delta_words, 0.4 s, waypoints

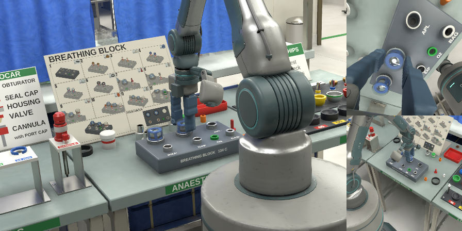R 7 593 1548, -1 100 0, 60 0 -80, 45. Base. Camera 673, -2 34 94, 100 6 0

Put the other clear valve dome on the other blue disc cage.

R down 2 cw 1 open 15 B500500500
